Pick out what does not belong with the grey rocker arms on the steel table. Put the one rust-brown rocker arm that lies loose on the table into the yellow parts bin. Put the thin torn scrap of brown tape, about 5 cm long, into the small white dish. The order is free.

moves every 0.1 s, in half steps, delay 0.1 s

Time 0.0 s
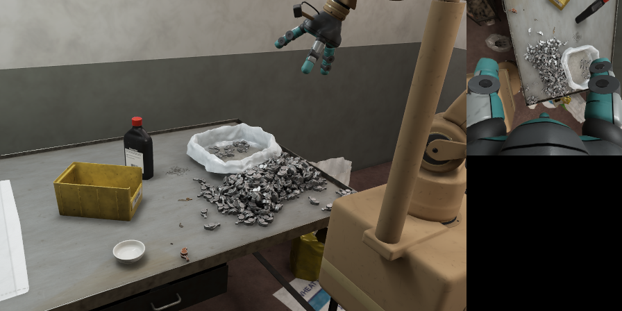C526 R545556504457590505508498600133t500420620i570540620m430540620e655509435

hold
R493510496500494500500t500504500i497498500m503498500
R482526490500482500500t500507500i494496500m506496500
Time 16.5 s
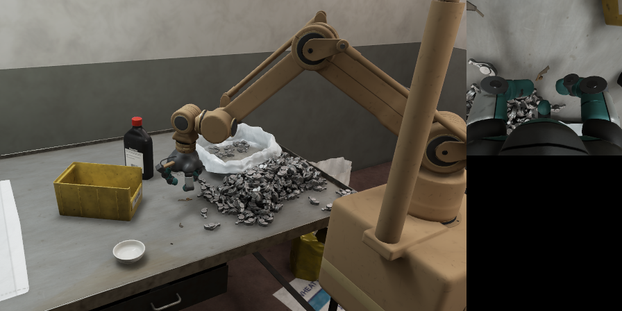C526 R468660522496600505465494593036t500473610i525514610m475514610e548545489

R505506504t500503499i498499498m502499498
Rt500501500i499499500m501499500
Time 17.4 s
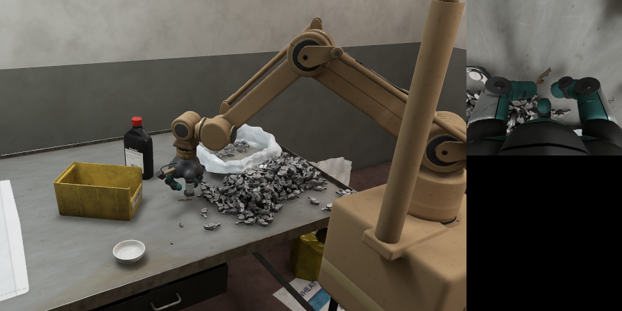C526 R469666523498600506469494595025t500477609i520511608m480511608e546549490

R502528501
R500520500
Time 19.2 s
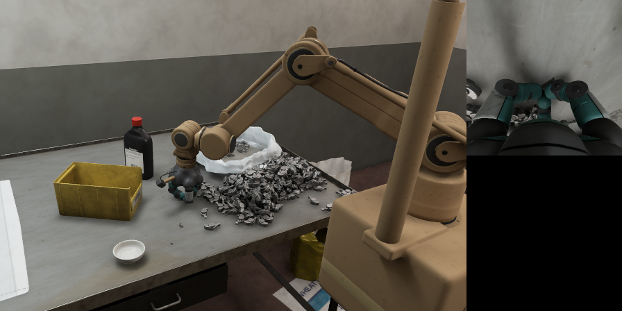C526 R469673523498600506471494595009t500485609i510506610m485508612e544555491

Ri497498498
Rt500501499i498499498m502499499
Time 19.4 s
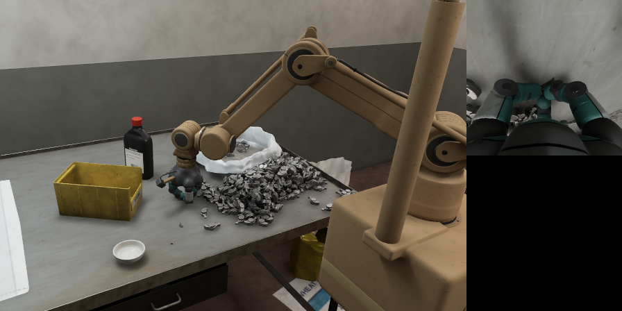C526 R469673523498600506471494595008t500484609i509505609m485508611e544555491

Rt500504498i497498497m505497497
Rt500505496i495497494m508496494
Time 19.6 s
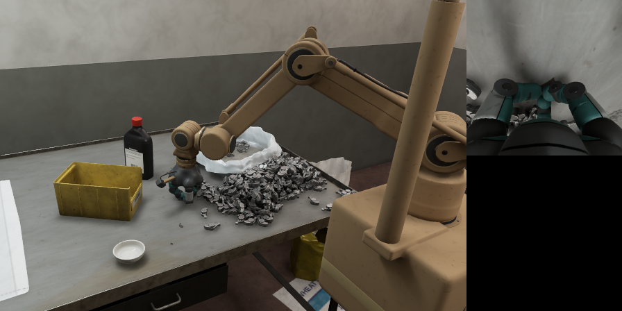C526 R469673523498600506471494595007t500484609i507504608m486508611e544555491

Rt500505497
R500502500t500504498i496498497m505497496
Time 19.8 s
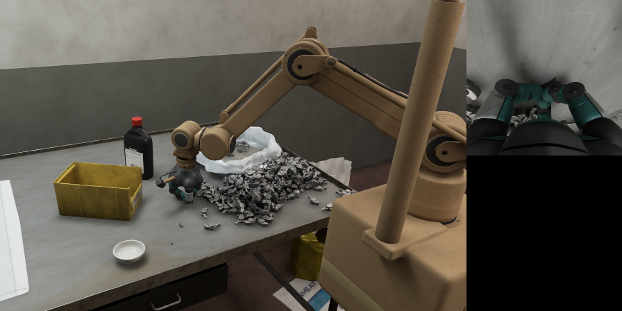C526 R469673523498600506471494595004t500485608i507504608m487507611e544555491

Rt500503498i498499498m504498497
hold
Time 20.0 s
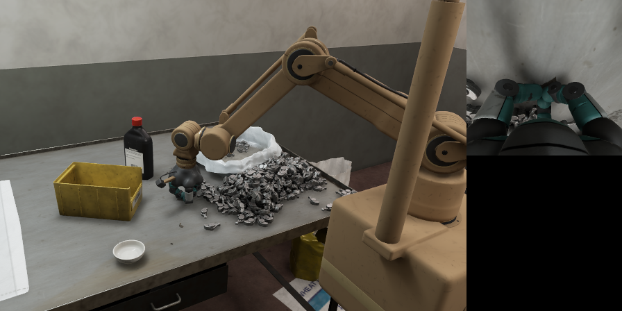C526 R469673523498600506471494595004t500486609i507504607m487507611e544555491

Rt500504497i497498496m505497495
Ri496498496m506496495
Rt500504496m507496494
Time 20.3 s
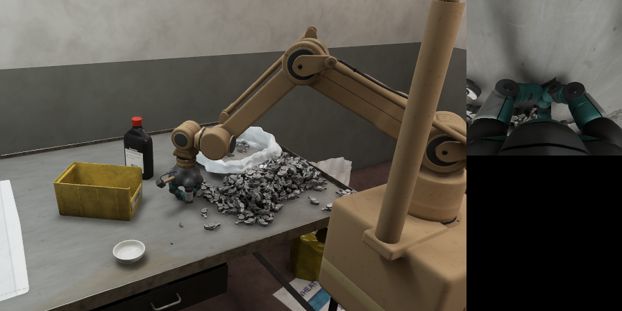C526 R469673523498600506471494595004t500486609i507504607m487507611e544555491

R500500500
R500494500
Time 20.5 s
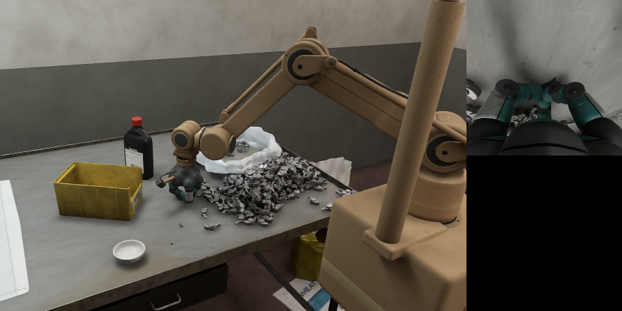C526 R469673523498600506471494595004t500486609i507504607m487507611e544555491

R501488498t500504497i497498497m505497495
R501482498t500503498i498499498m504498496
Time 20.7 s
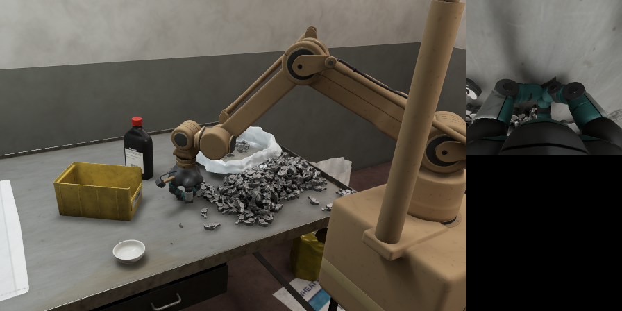C526 R468672523498600506471494595003t500486608i507504607m488507611e544554491

R500480500t500503500i497498497m504498497
R502478501t500503499i496498496m504497497
